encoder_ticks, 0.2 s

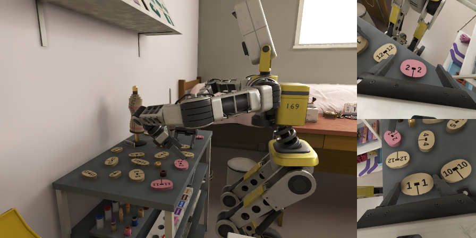R joints 88 32 -114 107 -82 23 -22, 399 34 17, 4 70 -71, 100 -6 0, 82. L joints 83 52 -95 87 -56 103 -120, 353 235 67, -65 -28 -71, -39 92 0, 108. Torso joints 285. Base. Camera 128 1033 391, 27 -93 -23, -96 -28 0
3049,2413,754,3263,1111,2313,1793,82,2987,2635,967,3040,1415,3218,678,108,285,0,0,2048

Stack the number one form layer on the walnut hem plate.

3050,2414,752,3266,1108,2312,1796,81,2988,2636,967,3040,1415,3218,678,108,285,0,0,2048
